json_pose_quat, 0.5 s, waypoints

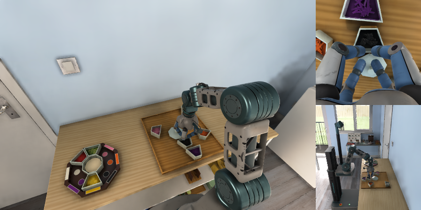R 441 -177 77, -1 0 -100, 65 76 -1, 24, tips 0 -21 158, 21 0 158, 0 22 157, -21 0 158. Base. Camera 20 135 723, 71 -26 -65, -34 -94 0
{"arm": {"position": [0.441, -0.177, 0.077], "rotation": [0.002, -0.346, -0.938, 0.003], "gripper": 0.024, "thumb": [0.000, -0.021, 0.158], "index": [0.021, 0.000, 0.158], "middle": [0.000, 0.022, 0.157], "ring": [-0.021, 0.000, 0.158]}, "base": [0.000, 0.000, 0.000]}

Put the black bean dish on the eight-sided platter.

{"arm": {"position": [0.441, -0.176, 0.056], "rotation": [-0.002, -0.342, -0.940, 0.003]}}
